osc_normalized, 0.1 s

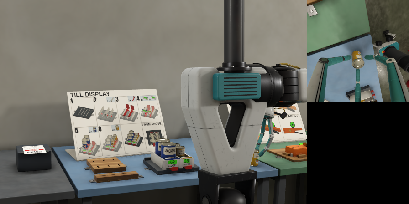R 410 -437 876, -3 27 -96, -59 77 24, 51, tips 0 -31 200, 28 16 199, -28 16 200. Base. Camera -892 672 1298, 89 -44 -14, -45 -89 2

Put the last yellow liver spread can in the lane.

[0.000, 0.000, 0.000, 0.000, 0.000, 0.000, 0.43, 0.000, 0.019, 0.000, -0.013, -0.007, 0.000, 0.013, -0.012, 0.000, 0.000, 0.000, 0.000]
